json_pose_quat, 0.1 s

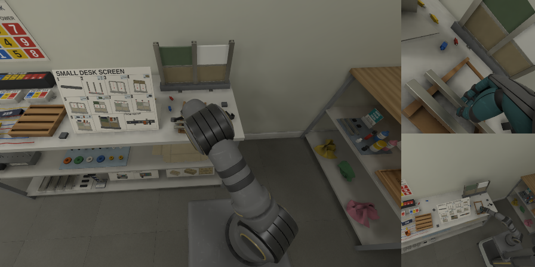R 578 164 27, 1 0 -100, 99 -13 1, 8, tips 13 28 105, 18 48 106, 4 49 105. Base. Camera 13 155 694, 59 -4 -81, -6 -100 0
{"arm": {"position": [0.578, 0.164, 0.027], "rotation": [0.002, 0.750, 0.661, 0.002], "gripper": 0.008, "thumb": [0.013, 0.028, 0.105], "index": [0.018, 0.048, 0.106], "middle": [0.004, 0.049, 0.105]}, "base": [0.000, 0.000, 0.000]}

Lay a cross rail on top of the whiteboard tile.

{"arm": {"position": [0.578, 0.164, 0.033], "gripper": 0.000, "thumb": [0.014, 0.038, 0.102], "index": [0.017, 0.041, 0.104], "middle": [0.004, 0.047, 0.104]}}
